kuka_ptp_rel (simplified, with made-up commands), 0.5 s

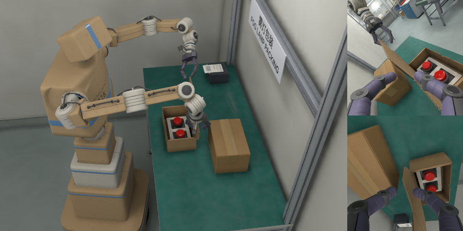R joints 112 1 -130 32 -63 61 -39, 563 -145 1039, 7 38 -92, -99 12 -2, 26, tips 0 -22 146, 0 21 147. L joints 87 42 -72 62 -67 52 88, 499 182 1078, 3 -93 -37, -79 20 -57, 29, tips 0 23 146, 0 -22 147. Torso joints 485. Base. Camera 576 -1431 2340, -7 72 -69, 100 9 -1

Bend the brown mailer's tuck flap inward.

R: PTP_REL {A1 0.13, A2 0.94, A3 1.79, A4 1.14, A5 -1.42, A6 -1.74, A7 -1.00}
L: PTP_REL {A1 -0.53, A2 0.14, A3 0.93, A4 0.91, A5 0.15, A6 -0.76, A7 0.64}
